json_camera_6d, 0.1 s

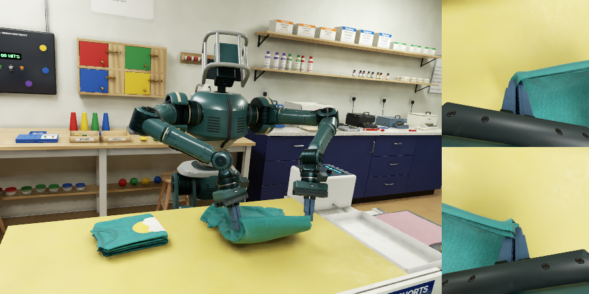R 53 246 992, 23 97 -5, -67 12 -73, 3. L 299 241 1086, -10 97 -20, -99 -9 5, 3. Base. Camera 1368, 8 -97 -23
{"right": {"position": [0.053, 0.246, 0.992], "rotation": [0.704, -0.198, -0.682, -0.674, 0.119, -0.729], "gripper": 0.003}, "left": {"position": [0.299, 0.241, 1.086], "rotation": [-0.030, -0.203, -0.979, -0.994, -0.093, 0.049], "gripper": 0.003}, "base": [0.000, 0.000, 0.000]}

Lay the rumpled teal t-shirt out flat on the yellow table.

{"right": {"position": [0.056, 0.265, 0.983], "rotation": [0.691, -0.210, -0.692, -0.686, 0.115, -0.719], "gripper": 0.000}, "left": {"position": [0.303, 0.260, 1.077], "rotation": [-0.012, -0.213, -0.977, -0.996, -0.088, 0.032], "gripper": 0.000}, "base": [0.000, 0.000, 0.000]}
